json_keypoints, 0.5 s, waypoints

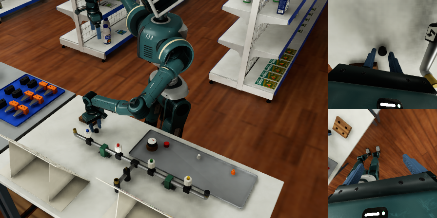R 300 -296 1226, 0 0 -100, 0 -100 0, 110. L 466 94 869, -1 -1 -100, 96 28 -2, 36. Base. Camera 721 1441 2127, -34 -68 -65, -90 44 1
{"right": {"points": [300.5, -296.2, 1345.7, 299.9, -231.5, 1225.6, 299.9, -361.5, 1225.9]}, "left": {"points": [467.5, 95.1, 989.1, 492.5, 101.7, 868.7, 439.1, 86.3, 869.6]}, "base": [0.0, 0.0, 0.000]}

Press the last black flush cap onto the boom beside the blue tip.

{"right": {"points": [299.9, -296.7, 1345.7, 300.0, -231.5, 1225.9, 299.9, -361.5, 1225.6]}, "left": {"points": [466.9, 96.1, 976.5, 491.9, 102.7, 856.1, 438.5, 87.1, 857.0]}, "base": [-0.1, 0.0, 0.000]}
